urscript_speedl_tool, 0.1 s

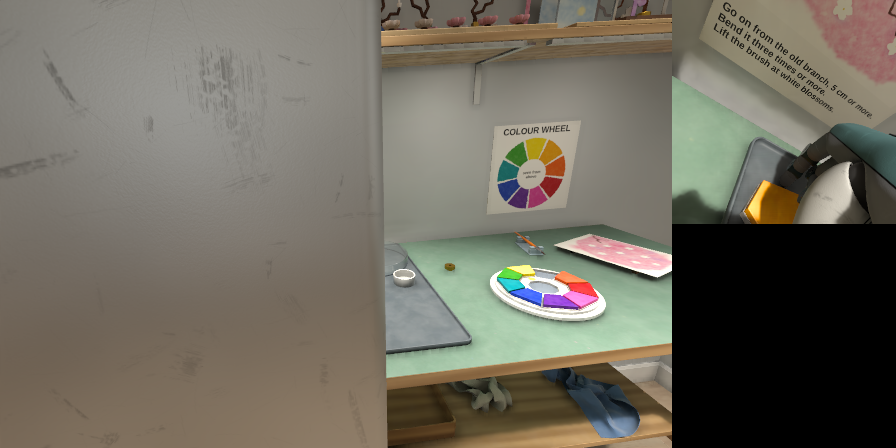R -76 382 865, -5 100 1, 18 0 98, 37, tips 15 11 125, 15 82 126, 6 44 74. Base. Camera 406, -2 31 95, 100 6 0

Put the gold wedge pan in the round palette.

speedl(in_tool([0.000, 0.000, 0.000, 0.00, 0.00, 0.00]), a=5)
rq_move(175)
set_thumb([0.000, 0.000, 0.000])
set_index([0.000, 0.000, 0.000])
set_middle([0.000, 0.000, 0.000])
set_base([0.000, 0.000, 0.00])
